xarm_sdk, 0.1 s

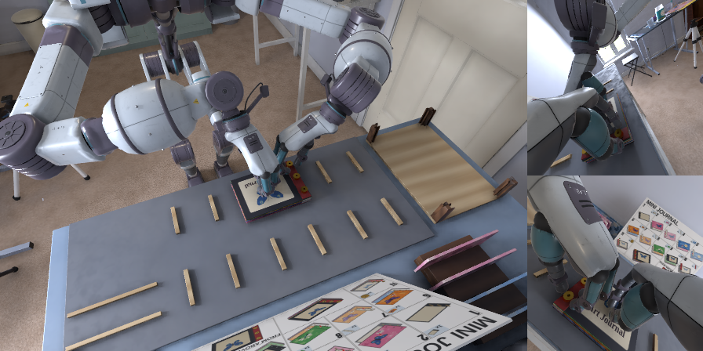R 729 60 848, 0 0 -100, 100 10 0, 0, tips 21 49 152, 33 69 154, 8 68 153. L 703 156 850, 0 -10 -100, -3 99 -10, 20, tips 21 -38 153, 34 -78 155, 9 -78 154. Base. Camera 1129 -100 1449, -56 23 -80, 41 91 -3
right.set_servo_cartesian([728.8, 59.7, 847.8, 179.8, -0.2, 95.6])
right.set_gripper_position(0)
right.move_thumb(21.3, 48.8, 151.9)
right.move_index(33.3, 68.9, 153.9)
right.move_middle(8.4, 67.5, 153.2)
left.set_servo_cartesian([702.6, 155.7, 849.6, -174.4, -0.3, -178.3])
left.set_gripper_position(140)
left.move_thumb(21.4, -37.9, 153.4)
left.move_index(33.9, -78.3, 154.5)
left.move_middle(8.8, -77.5, 153.9)
base.move(0.0, 0.0, 0.0)

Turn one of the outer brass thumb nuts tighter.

right.set_servo_cartesian([728.8, 58.9, 833.9, 180.3, 0.3, 95.6])
right.move_thumb(22.3, 51.2, 151.4)
right.move_index(33.2, 68.2, 153.7)
right.move_middle(8.4, 68.0, 153.2)
left.set_servo_cartesian([703.1, 157.6, 848.7, -173.9, 0.2, -159.3])
left.set_gripper_position(141)
left.move_thumb(21.4, -38.0, 153.4)
left.move_index(33.8, -78.0, 154.5)
left.move_middle(8.8, -77.6, 153.9)
